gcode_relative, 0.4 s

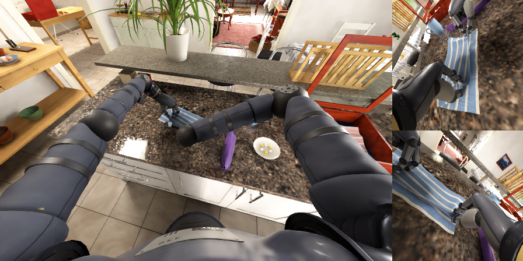R 513 -72 28, 19 -13 -97, 82 -52 24, 0, tips 16 38 126, 24 51 126, 7 49 126, -10 43 56, -22 42 51. L 659 82 19, 0 0 -100, 18 98 0, 15, tips 15 -31 124, 24 -60 128, 7 -63 126, -10 -40 61, -22 -40 54. Base. Head -6 52. Camera 125 -7 545, 62 -6 -78, -10 -100 0

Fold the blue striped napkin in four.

T2 G91 G1 X1.0 Y5.8 Z0.0 A0.0 B0.0 C0.0 S49.1
T2 M100 (thumb) 0.1 3.3 -0.6
T2 M100 (index) -0.5 -5.8 -2.3
T2 M100 (middle) -0.4 -4.6 -0.9
T2 M100 (ring) 0.1 0.1 2.5
T2 M100 (little) -0.1 -0.6 2.4
